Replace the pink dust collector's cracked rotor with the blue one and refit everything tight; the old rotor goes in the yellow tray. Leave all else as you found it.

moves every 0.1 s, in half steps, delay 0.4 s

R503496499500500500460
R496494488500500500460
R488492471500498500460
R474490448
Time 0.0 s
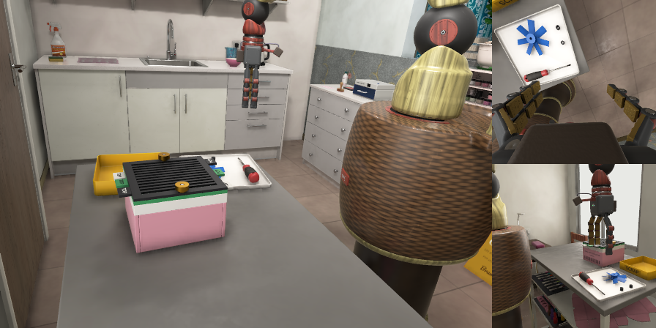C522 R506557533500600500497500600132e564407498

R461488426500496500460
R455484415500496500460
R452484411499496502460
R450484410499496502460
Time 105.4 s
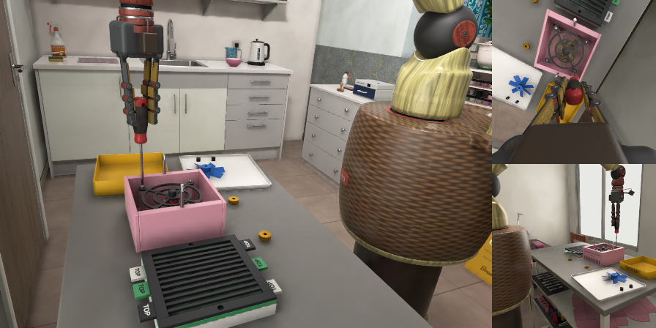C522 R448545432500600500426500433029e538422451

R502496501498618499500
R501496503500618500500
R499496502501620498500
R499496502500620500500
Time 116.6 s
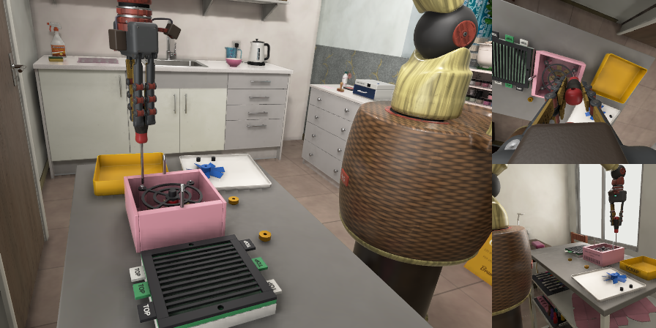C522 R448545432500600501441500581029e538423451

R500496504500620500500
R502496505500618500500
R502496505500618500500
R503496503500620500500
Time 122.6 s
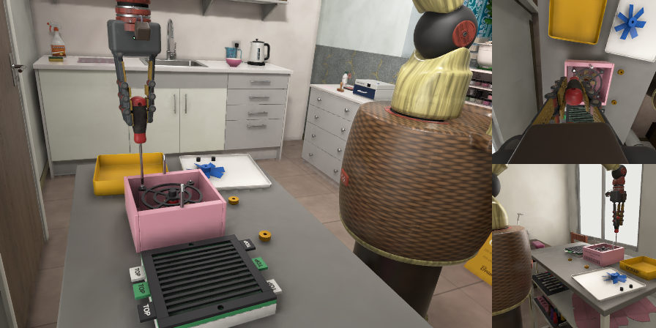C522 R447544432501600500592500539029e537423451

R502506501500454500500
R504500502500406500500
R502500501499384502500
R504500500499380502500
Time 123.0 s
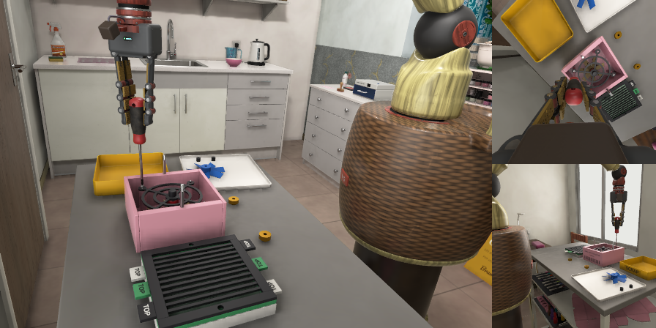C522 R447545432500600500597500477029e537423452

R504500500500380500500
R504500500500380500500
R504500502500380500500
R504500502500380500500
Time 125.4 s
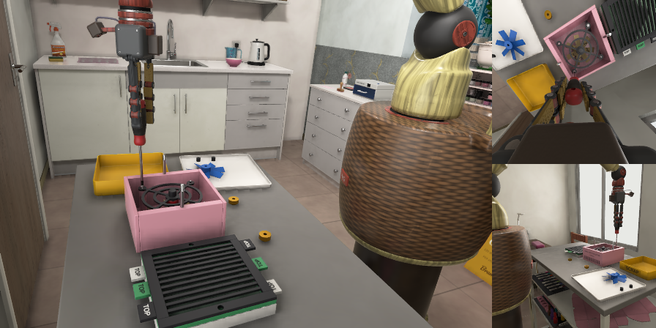C522 R448546432500600500498500400029e537423452

R501490503
R502484501500510500500
R504484502501550498500
R504490502501594498500
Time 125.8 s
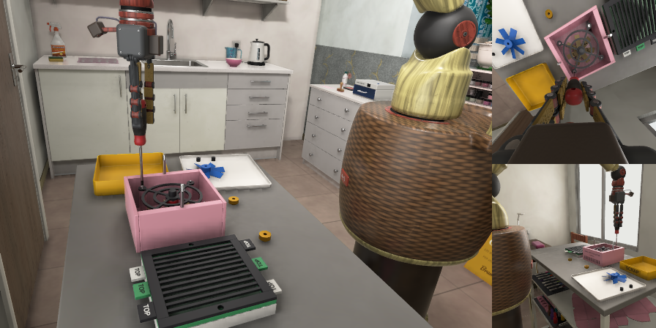C522 R448546433500600500499500400029e538423452

R504494502500616500500
R503496499500618500500
R503496499500618500500
R502496501500620500500
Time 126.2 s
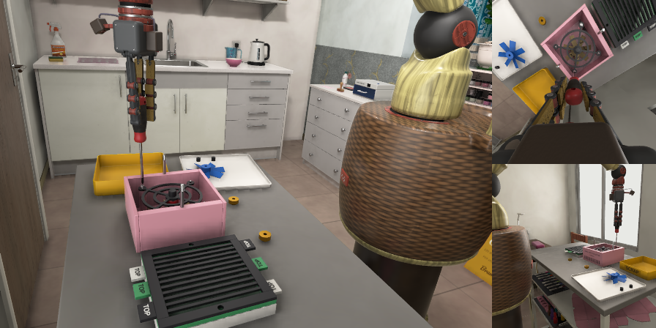C522 R448544433500600500473500404029e538422452

R502496501500620500500
R502496501500618500500
R502496501500618500500
R502496501500620500500
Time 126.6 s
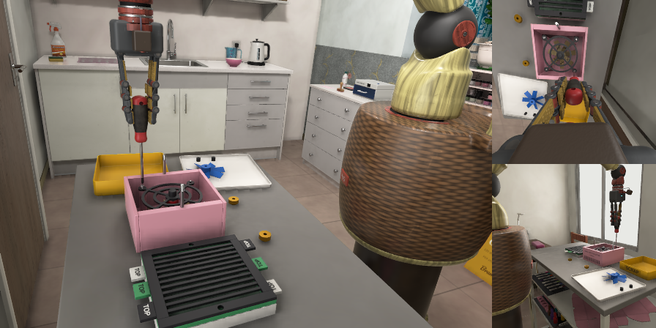C522 R448544432500600500408500461029e538422451

R502496501498620499500
R501496503498620499500
R501496503501620498500
R501496503501618498500
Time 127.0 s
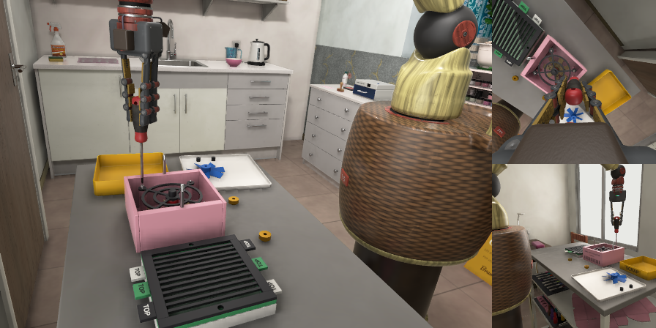C522 R448544432500600501412500547029e538422451

R499496502500618500500
R500494504499620502500
R500494504500620500500
R502496505500620500500
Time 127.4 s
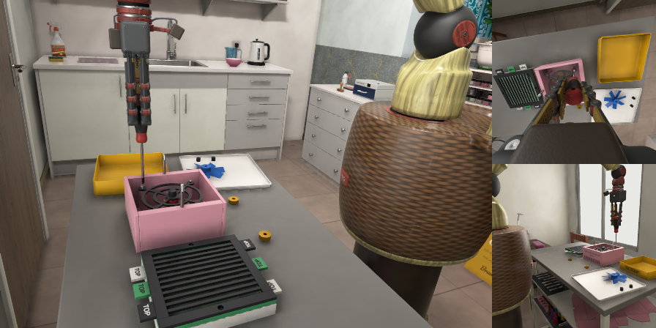C522 R448544432501600501482500598029e538423451

R503498503500618500500
R503496503500618500500
R503494503500620500500
R503496503500612500500
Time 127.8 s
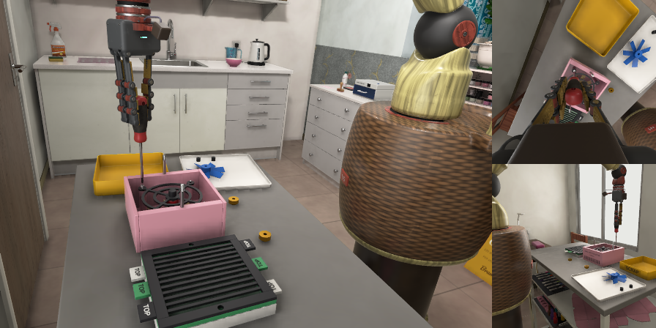C522 R447544432501600500566499575029e537423451

R503506503500570500500
R503512503499516502500
R502508501499454502500
R502502501500406500500
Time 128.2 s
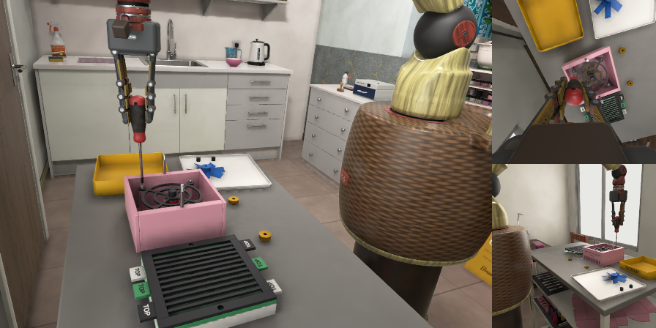C522 R447544432500600500600500496029e537423451

R502498501500384500500
R504498502500380500500
R504498502499380502500
R504498500499382502500
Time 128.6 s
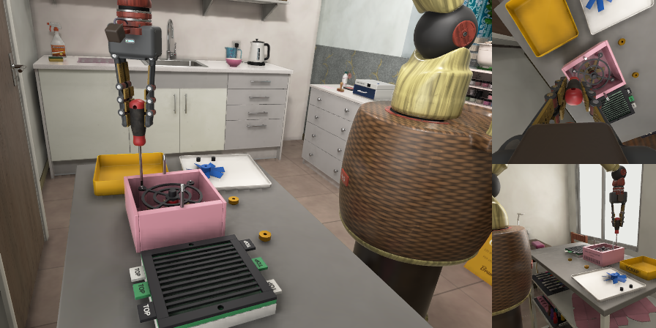C522 R447546432500600500600500501029e537423451

R504498500500382500500
R504498502500380500500
R504498502500380500500
R506498502500382500500
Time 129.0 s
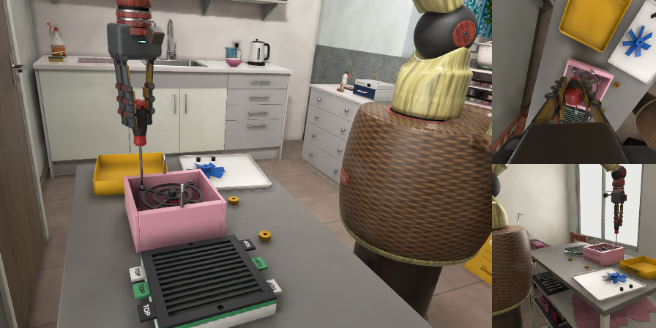C522 R447546432500600500562500579029e537423451

R506498502500382500500
R506498502500380500500
R506498502500380500500
R505498504500380500500
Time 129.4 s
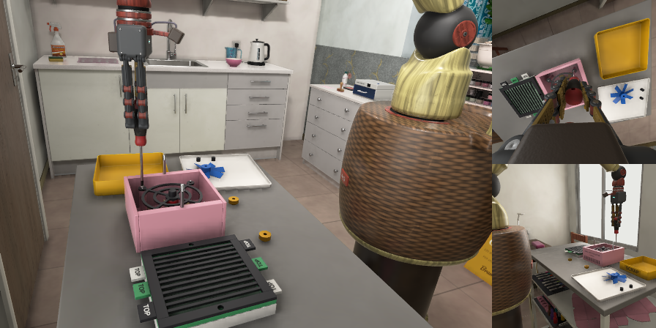C522 R447546432500600500477500597029e537423451

R505498504500380500500
R505498504500382500500
R505498504502382501500
R503498503502380501500
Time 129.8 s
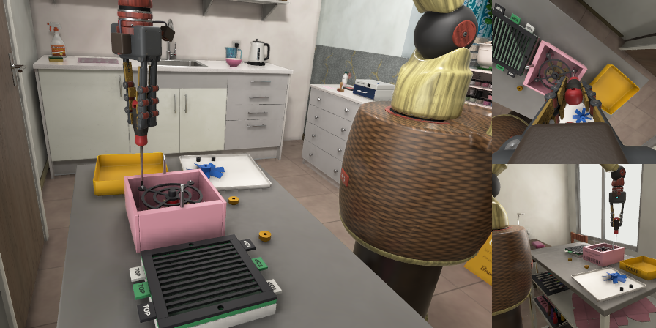C522 R448546432500600500410500543029e537423451

R502498505500380500500
R502496505500380500500
R502496505500380500500
R501496503502390501500
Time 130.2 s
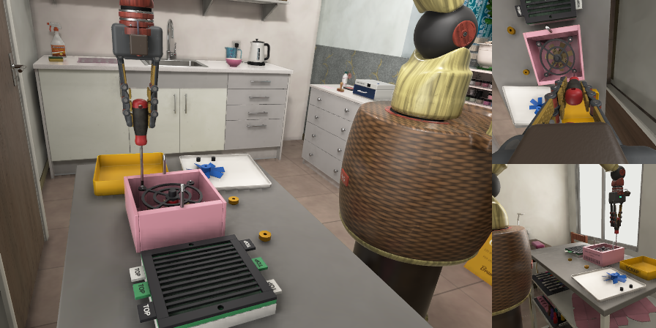C522 R448546432499600500410499456029e538423451

R503496503502432501500
R503496503500474500500
hold
hold
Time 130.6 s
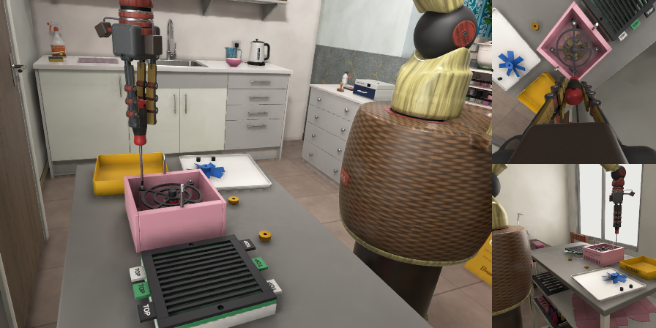C522 R448546432500600500478500402029e538423452

R501490503
R504482502502510501500
R504484502502552501500
R504490500500594500500
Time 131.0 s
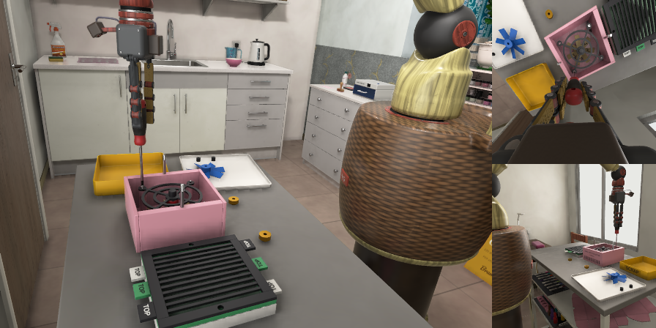C522 R448546433500600500499500400029e538423452

R504496500498614499500
R502498501498618499500
R502498501500620500500
R502496501501620498500
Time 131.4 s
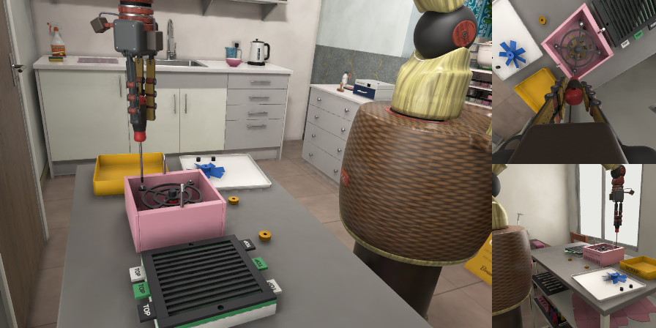C522 R448544433500600501472500404029e538422452

R503494499500618500500
R503496499500618500500
R502496501500620500500
R501496503500620500500
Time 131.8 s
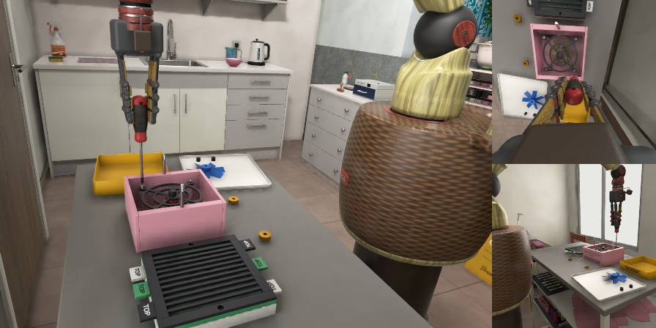C522 R448544432500600500408500461029e538422451

R499496502498620499500
R499496502498618499500
R501496503500618500500
R501494503500620500500
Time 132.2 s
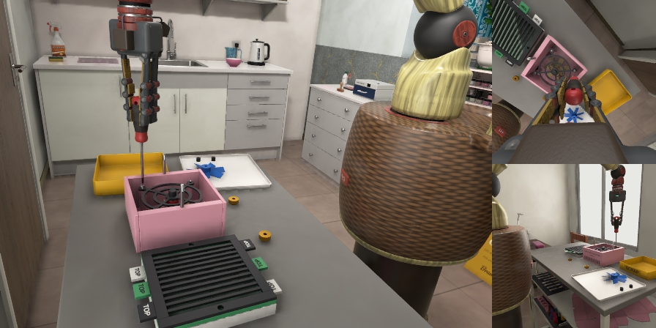C522 R448544432500600501412500547029e538422451

R501494503500620500500
R501496503500620500500
R500496504500618500500
R500496504500618500500
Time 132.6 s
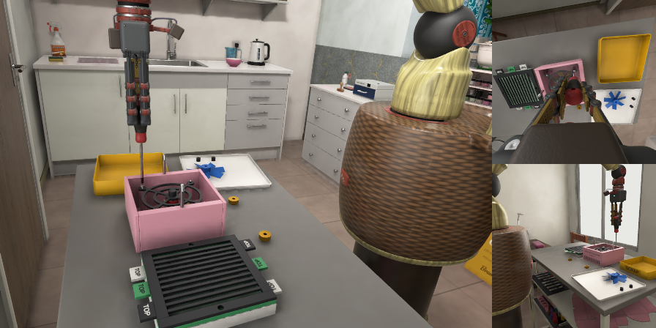C522 R447544432500600500482500598029e538423451

R502496505498620499500
R503496503498620499500
R503496503500620500500
R505498504500610500500
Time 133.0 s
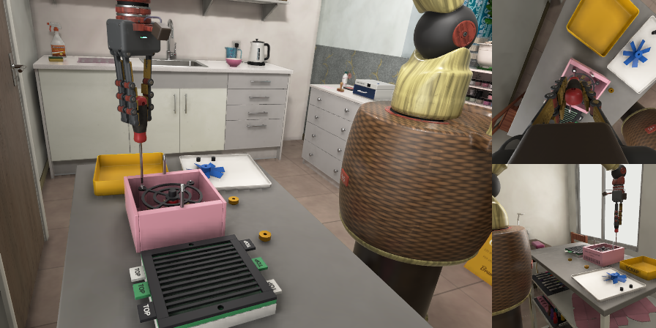C522 R447544432500600500566500576029e538423451

R505504504500568500500
R503510503500516500500
R502508501500454500500
R502502501500406500500
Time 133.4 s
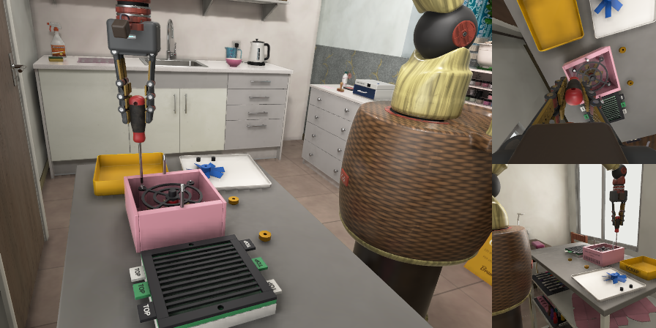C522 R447544432500600500600500496029e537423452

R502500501499386502500
R503498499499382502500
R504498500500380500500
R504498500500380500500
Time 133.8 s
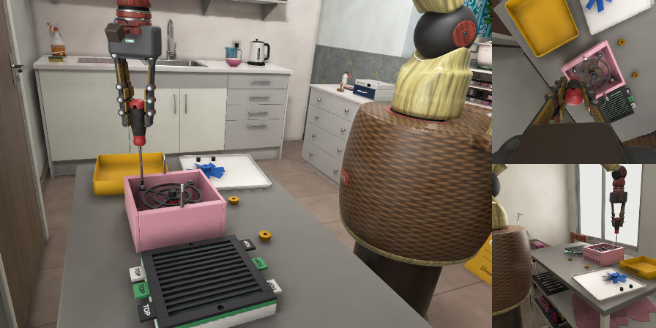C522 R447546432500600500600500501029e537424451

R504498502500380500500
R504498502500382500500
R504498502500382500500
R506498502499380502500
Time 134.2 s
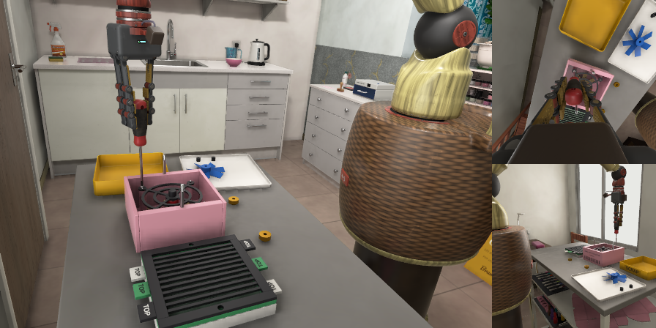C522 R447546432500600500562500579029e537424451

R506498502499380502500
R506498502500380500500
R506498502500380500500
R505498504500382500500
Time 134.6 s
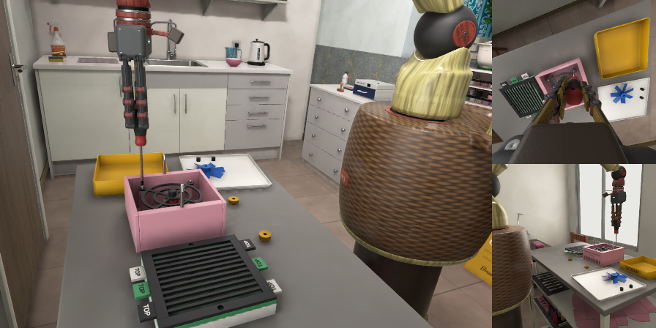C522 R447546432500600500477500597029e537424451

R505498504500382500500
R505498504500380500500
R505498504500380500500
R505498504500382500500
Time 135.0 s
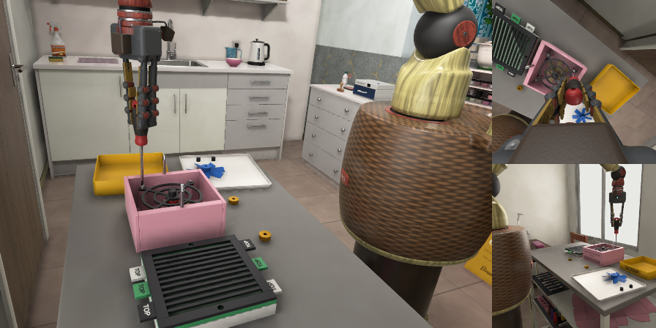C522 R448546432500600500409500543029e537423451

R503498503500382500500
R502498505500380500500
R502498505500380500500
R502496505500388500500
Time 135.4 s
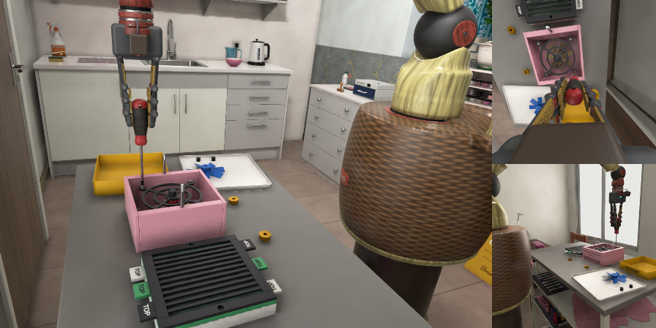C522 R448546432500600500410500456029e538423451

R503496503500430500500
hold
hold
R504496502500500500500
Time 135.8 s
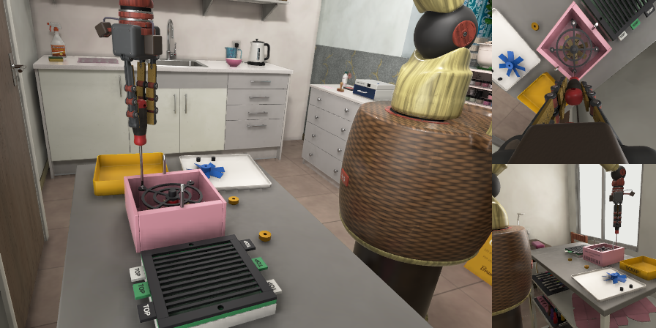C522 R448546432500600500478500402029e538423452

hold
R501496503
R501486503
R501478503501506498500
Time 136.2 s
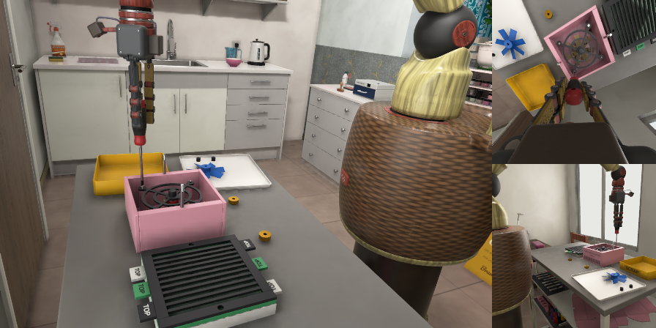C522 R448546433500600500498500400029e538423452

R503478503500540500500
R504488502500578500500
R502492501500598500500
R502492501501600498500
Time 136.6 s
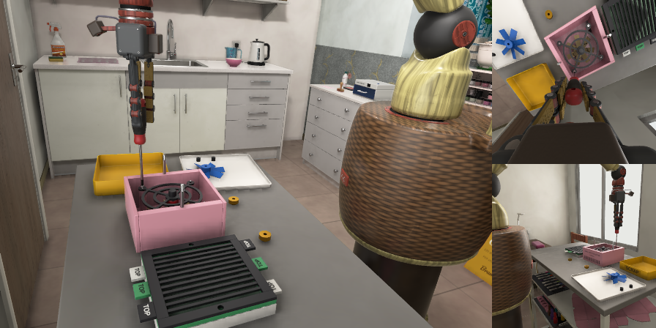C522 R448545433500600500498500400029e538423452

R501492503500602500500
R501492503500602500500
R503492503500602500500
R504492502500602500500
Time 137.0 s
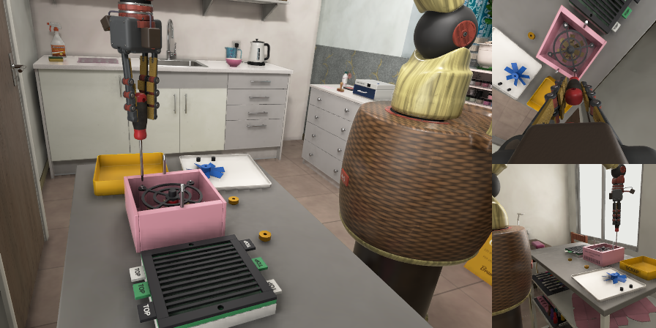C522 R448543432500600500443500418029e539422452

R504492502500602500500
R504492502500602500500
R501494503500602500500
R501494503498602499500
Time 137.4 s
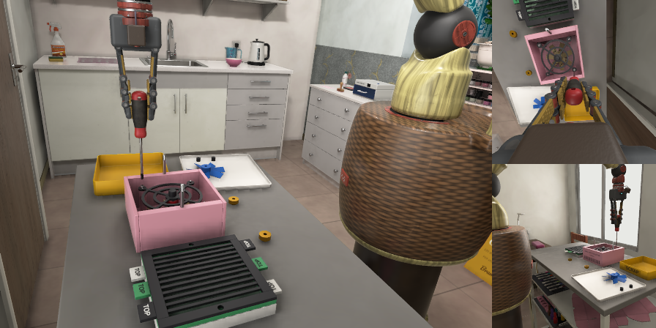C522 R448542433500600500402500480029e539421452

R503492503498604499500
R503492503500604500500
R504492502501602498500
R504492502498602499500
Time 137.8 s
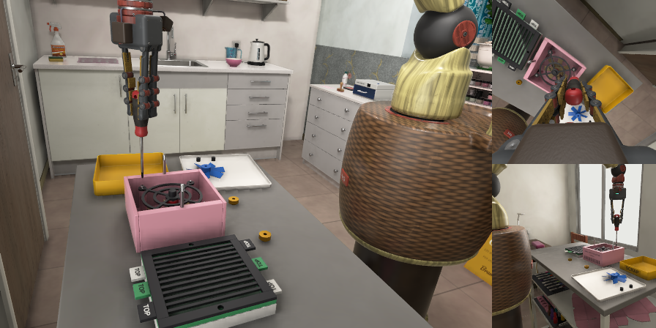C522 R448541432500600500416500554029e539421452

R504492502500602500500
R503492503500602500500
R501492503500602500500
R503492503498602499500
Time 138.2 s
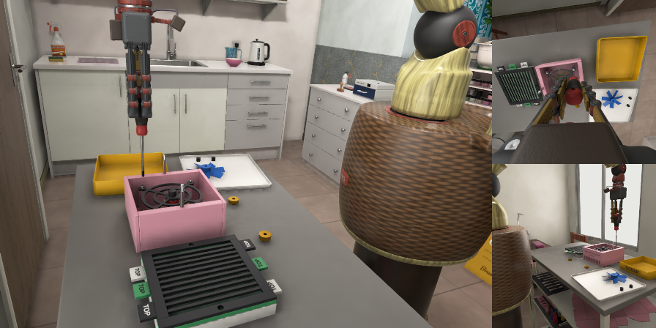C522 R448540432500600500478500598029e539421452

R503492503498602499500
R503492503500604500500
R502492501500604500500
R502492501500602500500
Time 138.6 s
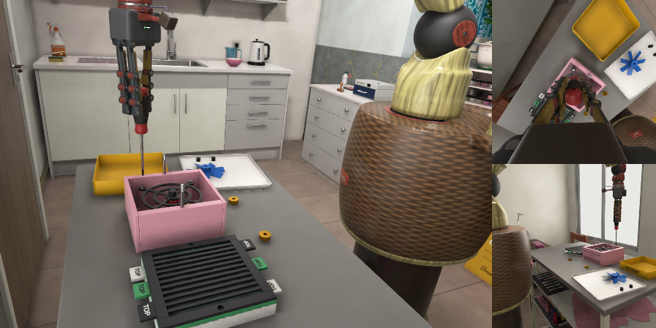C522 R448539433500600500552500585029e540420452

R502492501500602500500
R503492503500602500500
R503492503500602500500
R503492503500602500500
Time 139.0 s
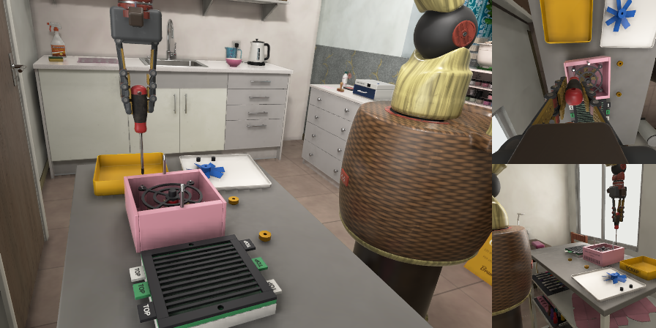C522 R448539432500600500597500524029e540420452

R502494501500602500500
R502494501500596500500
R502494501500560500500
hold
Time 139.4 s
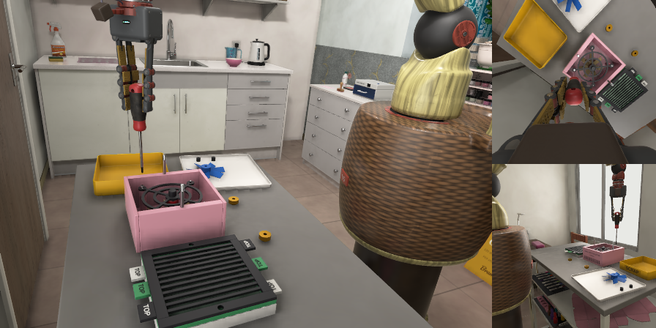C522 R448538433500600500587500450029e540419452

R503496503500504500500
hold
hold
R503510503500502500500
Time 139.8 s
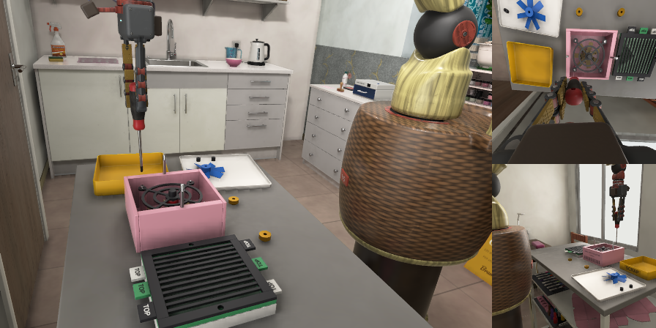C522 R447537432500600501547501412029e540419452

R503524503498506499500
R503530503498506499500
R503524503499504502500
R503518503
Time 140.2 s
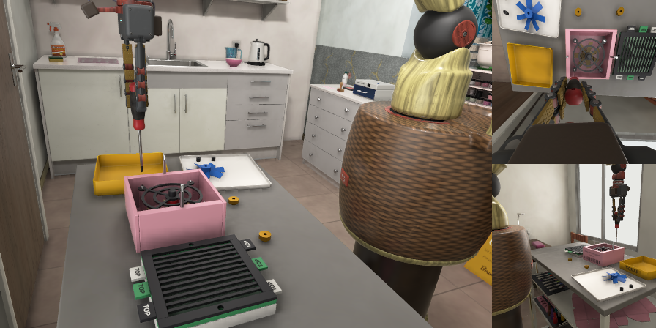C522 R447537433500600501546501411029e540420452

R503510503
R503508503
R503506503
R503506503
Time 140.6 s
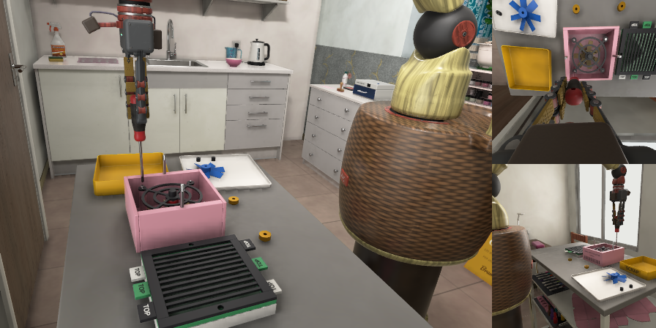C522 R447544433500600500543500410029e538422452

hold
hold
R504506502500476500500
R504506502500452500500
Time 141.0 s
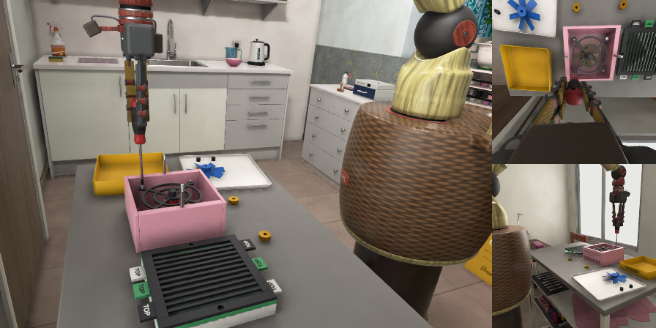C522 R447545433500600500543500410029e537423452

R504506502500444500500
R503506503500438500500
R503504503502416501500
R503504503501392503500
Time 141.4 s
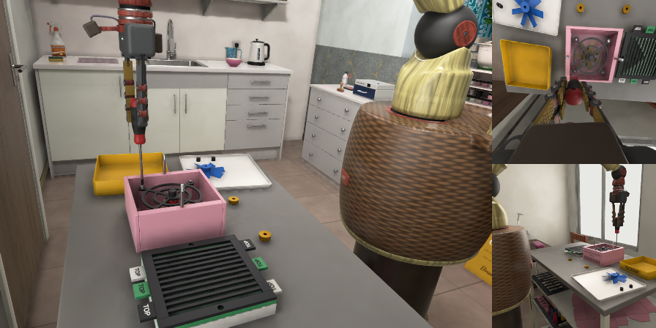C522 R447545433500600500554500416029e537423452

R503504503501382503500
R504504502502380501500
R502504501502378501500
R502504501502378501500
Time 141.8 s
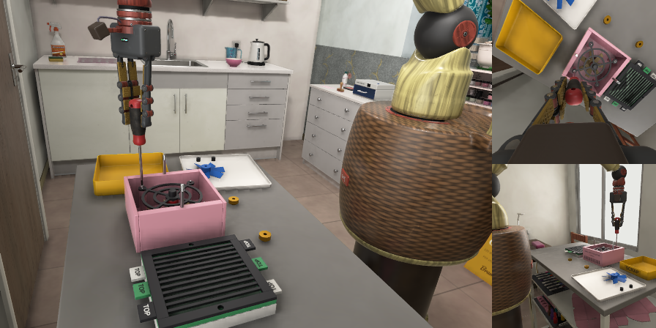C522 R447546432500600499590500457029e537424452

R504504502501380503500
R506504502499380502500
R506504502499380502500
R506502502502380501500
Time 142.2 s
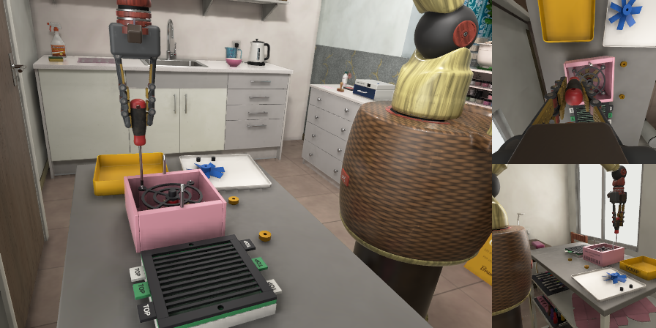C522 R447546432500600500590500544029e537424451

R506502500502378501500
R506502500502378501500
R506502502500380500500
R507502505500380500500
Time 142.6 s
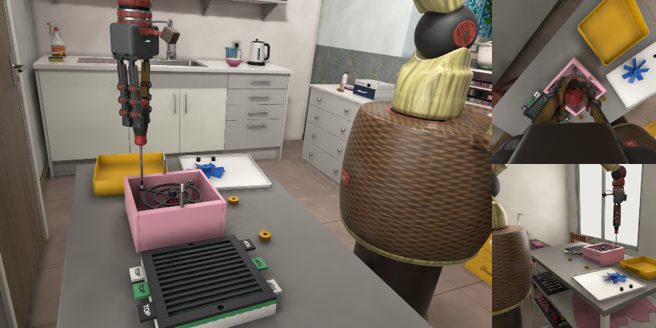C522 R447546432500600499522501597029e537424451

R507502505500378500500
R507502505500378500500
R505502504502380501500
R505502504502380501500
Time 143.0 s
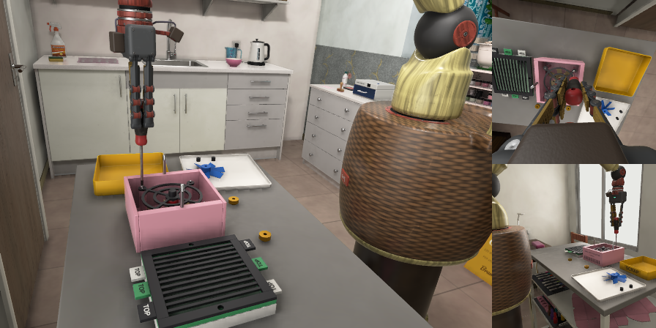C522 R447546432500600500438500578029e537423451

R505502504502380501500
R505502504500380500500
R504502506500378500500
R504502506502378501500
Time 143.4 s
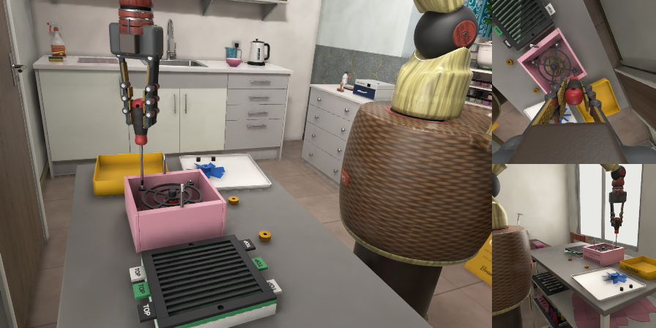C522 R448546432500600500400500500029e538423451

R504502506502380501500
R502502505502388501500
R502502505502428501500
R505502504
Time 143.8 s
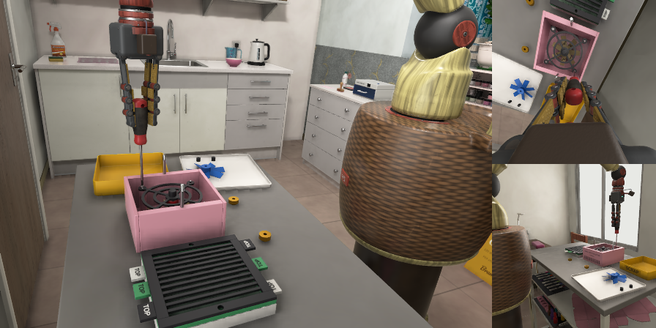C522 R448546433500600499438499421029e537423452

R505502504
hold
R503500503
R503494503
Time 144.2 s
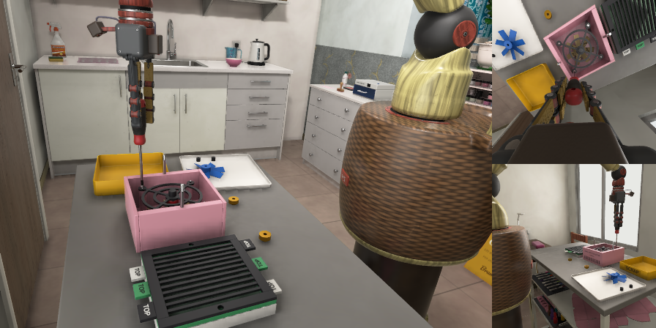C522 R447546433500600499498499400029e537423452

R505488504503508499500
R505486504501548498500
R506490500500594500500
R504494500500614500500
R504496500500618500500
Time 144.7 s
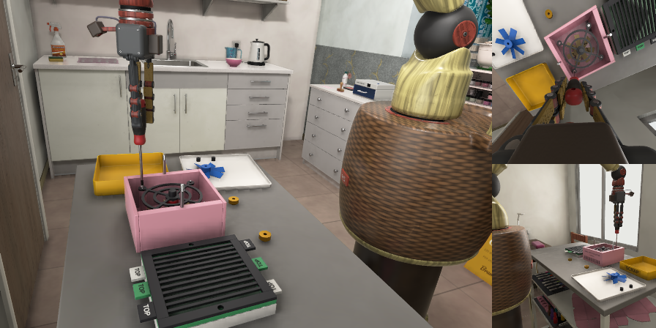C522 R448546433500600499498499400029e538423452

R503498499500620500500
R502498501500620500500
R502496501500618500500
R502496501498618499500
